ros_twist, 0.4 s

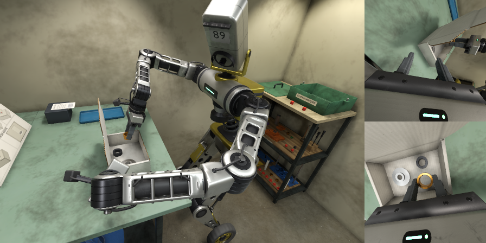R 476 -49 101, 34 0 -94, 1 -100 0, 37. L 561 230 148, 1 -77 -64, -64 -50 59, 56. Base. Camera 530 660 599, -35 -78 -52, -93 37 7

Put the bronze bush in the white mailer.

right_twist: {linear: {x: -0.002, y: 0.011, z: -0.166}, angular: {x: 0.00, y: 0.00, z: 0.00}}
right_gripper: {position: 0.000}
left_twist: {linear: {x: 0.000, y: 0.000, z: 0.000}, angular: {x: 0.00, y: 0.00, z: 0.00}}
left_gripper: {position: 0.056}
cmd_vel: {linear: {x: 0.000, y: 0.000}, angular: {z: 0.000}}
